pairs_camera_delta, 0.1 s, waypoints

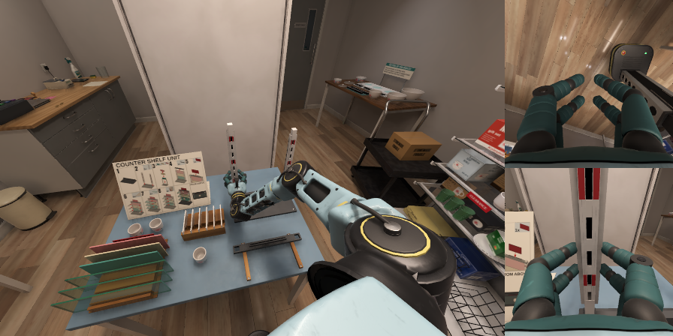R -89 35 833, -20 -63 75, 98 -13 15, 26, tips 19 -21 130, 19 22 131, -19 22 131, -19 -21 131. L -481 493 37, 0 77 64, 76 -42 49, 12, tips 19 15 131, 19 -14 131, -19 -14 131, -19 14 131. Base. Head -40 40. Camera 1511, 0 -77 -64

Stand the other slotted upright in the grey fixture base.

R: position x=-1 y=+8 z=+7 rotation rx=-0.2 ry=+0.3 rz=+0.3 grip=-15 thumb thumb_x=+0 thumb_y=+22 thumb_z=-9 index index_x=+0 index_y=-33 index_z=-17 middle middle_x=+0 middle_y=-33 middle_z=-17 ring ring_x=+0 ring_y=+32 ring_z=-16 | L: position x=+0 y=+0 z=+0 rotation rx=-0.1 ry=+0.5 rz=+0.1 grip=+1 thumb thumb_x=+0 thumb_y=+0 thumb_z=+0 index index_x=+0 index_y=+0 index_z=+0 middle middle_x=+0 middle_y=+0 middle_z=+0 ring ring_x=+0 ring_y=+0 ring_z=+0 | base forward=+0 left=+0 turn_left=+0.0 | head pan=+0.2 tilt=+0.1
